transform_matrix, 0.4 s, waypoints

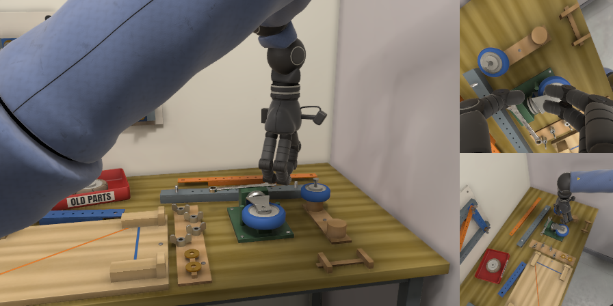R 434 -763 114, -1 1 -100, -74 68 1, 32, tips 0 -31 158, 15 23 160, -15 23 160. Base. Camera -316 -415 434, 91 -28 -30, -30 -95 -2
matrix: -0.676 -0.736 -0.011 0.434 -0.736 0.676 0.007 -0.763 0.002 0.013 -1.000 0.114; gripper: 0.032; thumb: 0.000 -0.031 0.158; index: 0.015 0.023 0.160; middle: -0.015 0.023 0.160
base: 0.000 0.000 0.000

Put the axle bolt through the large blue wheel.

matrix: -0.261 -0.965 -0.005 0.447 -0.965 0.261 0.008 -0.795 -0.007 0.007 -1.000 0.114; gripper: 0.022; thumb: 0.000 -0.024 0.158; index: 0.015 0.020 0.160; middle: -0.015 0.020 0.160
